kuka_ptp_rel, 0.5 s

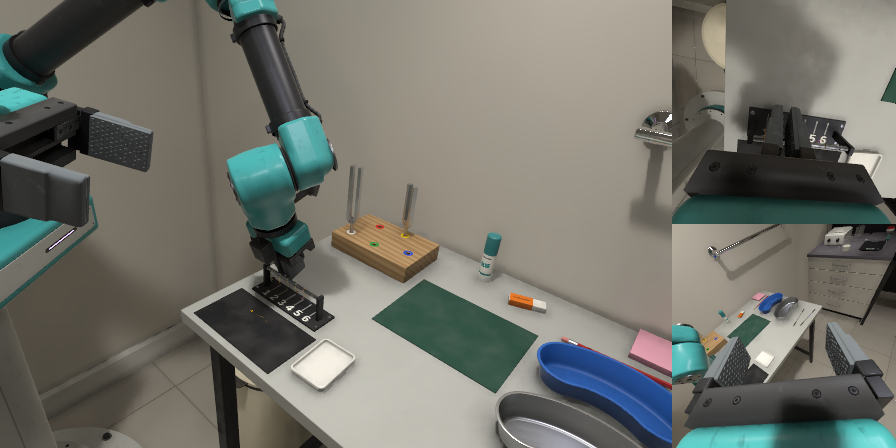R joints -17 10 145 23 -53 149, 495 -224 339, 97 4 -23, 5 -100 0, 94. L joints -12 53 100 116 -43 -61, 584 94 51, 20 28 -94, 81 -58 -1, 7. Camera 700 -536 480, -6 88 -47, 99 10 6

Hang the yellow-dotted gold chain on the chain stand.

L: PTP_REL {A1 -3.16, A2 -3.46, A3 2.93, A4 -0.47, A5 4.76, A6 -17.37}
L: GRIP(0.3)
